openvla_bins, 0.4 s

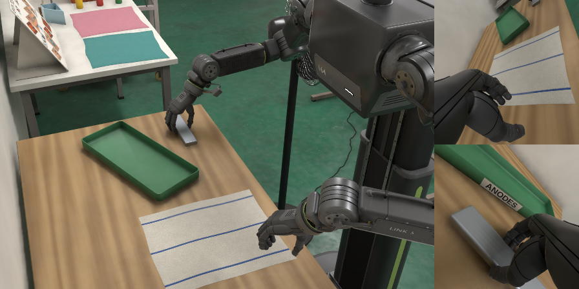R -110 -53 1548, 0 82 57, -85 30 -44, 34, tips 13 16 104, 18 64 105, 4 62 105, -11 60 102, -23 58 92. L 134 205 1007, -1 81 59, 83 34 -45, 40, tips 13 -13 105, 18 -65 105, 3 -66 105, -10 -66 102, -23 -68 92. Base. Camera 860, 0 -82 -58

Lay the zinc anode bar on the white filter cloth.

130 99 100 128 128 128 61 128 128 128 128 128 128 128 128 128 128 128 128 128 128 128 128 128 128 128 128 128 127 128 128 128 128 128 128 128 128 128 128 128 128 128 128 128 128 128 128
